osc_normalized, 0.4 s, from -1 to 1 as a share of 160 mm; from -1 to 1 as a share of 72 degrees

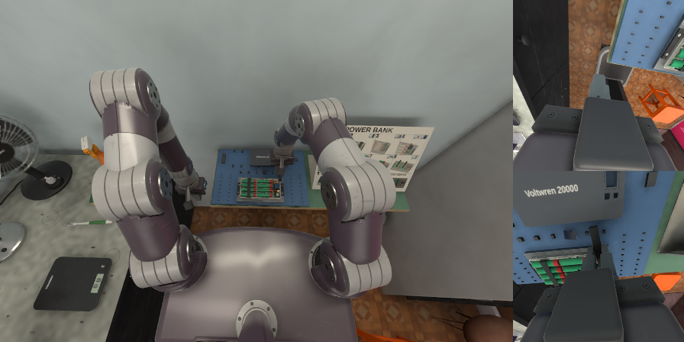R 466 -84 955, 0 -1 -100, 10 -100 1, 13. L 315 241 985, 0 0 -100, 1 -100 0, 0. Base. Camera 10 3 1723, 50 1 -86, 3 -100 0

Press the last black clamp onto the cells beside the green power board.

[-0.388, 0.319, -0.007, -0.005, -0.005, -0.068, 0.86, -0.001, 0.002, 0.000, 0.000, 0.000, 0.000, 1.00, 0.000, 0.000, 0.000]
